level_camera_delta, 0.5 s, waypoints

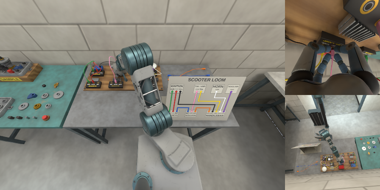R -204 626 671, -32 74 60, -89 -45 9, 20, tips 0 -20 156, 19 0 155, 0 20 156, -19 0 156. Base. Head 2 56. Camera 1536, 0 83 56, 100 0 0

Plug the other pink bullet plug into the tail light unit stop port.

R500505501500500500480t500511494i482500490m500478488r522500488 B500500500
